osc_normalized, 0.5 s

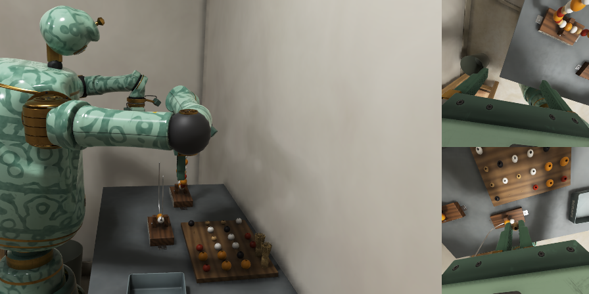R 416 -122 212, 1 1 -100, -18 -98 -1, 15. L 360 332 214, 0 -1 -100, 1 -100 1, 110. Base. Camera 123 -1173 583, 35 90 -25, 94 -35 6

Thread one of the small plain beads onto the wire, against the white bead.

[-0.290, -0.036, 0.142, -0.003, 0.001, 0.074, 1.00, 0.000, 0.000, 0.000, 0.000, 0.000, 0.000, -1.00, 0.000, 0.000, 0.000]
